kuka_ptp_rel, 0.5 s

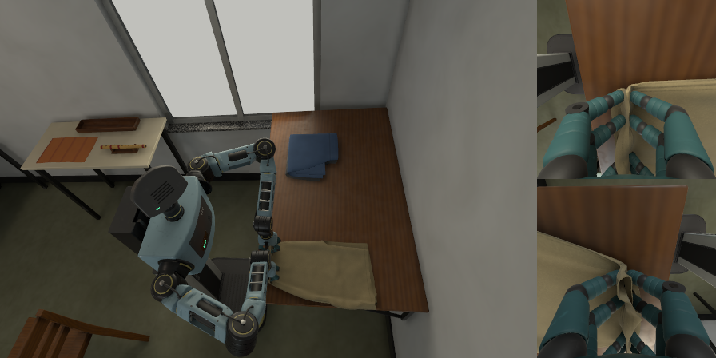R joints 93 30 -120 121 -104 62 94, 332 -67 17, 0 5 -100, -100 0 0, 2, tips 18 -11 128, 19 7 127, -19 8 127, -19 -9 128. L joints 89 29 -117 121 -106 65 95, 329 59 17, 0 -5 -100, 100 0 0, 4, tips 18 11 128, 19 -10 128, -19 -8 127, -19 9 128. Torso joints 690. Base. Camera 540 -477 1326, -16 57 -81, 99 8 -13

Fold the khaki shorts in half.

R: PTP_REL {A1 1.16, A2 0.58, A3 0.92, A4 0.83, A5 1.46, A6 0.91, A7 -0.44}
R: GRIP(0.0)
R: SET_thumb({thumb_x -0.1, thumb_y 1.1, thumb_z -0.7})
R: SET_middle({middle_x 0.0, middle_y -0.9, middle_z -1.1})
R: SET_ring({ring_x 0.0, ring_y 1.5, ring_z -1.2})
L: PTP_REL {A1 1.14, A2 0.57, A3 0.96, A4 0.87, A5 1.46, A6 0.93, A7 -0.36}
L: GRIP(0.0)
L: SET_index({index_x 0.0, index_y 1.0, index_z -0.7})
L: SET_middle({middle_x 0.0, middle_y 1.7, middle_z -1.1})
L: SET_ring({ring_x 0.0, ring_y -1.5, ring_z -1.1})
